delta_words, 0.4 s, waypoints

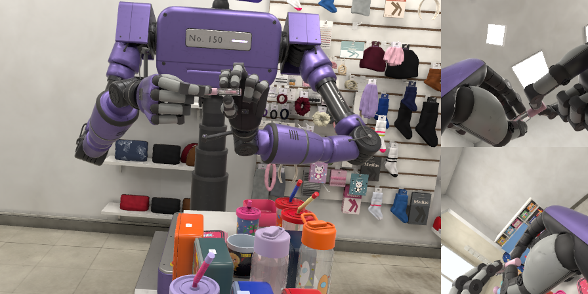R -19 90 1176, 99 0 -17, -17 -6 -98, 3, tips 30 59 195, 31 99 198, 11 79 110, -18 75 98, -39 74 89. L 29 85 1185, -17 -11 -98, -2 99 -11, 14, tips 26 -60 218, 41 -100 218, 11 -101 219, -18 -75 98, -39 -73 89. Camera 455, 1 20 98, 100 -7 0

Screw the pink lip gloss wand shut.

R right 1 down 1 away 3 tipaway 32 tipright 5 close 3t500504499i501496498m500500500r500500500l501500500 L right 1 up 1 tipaway 0 close 14t502487496i499506498m499507497r500500500l502501501
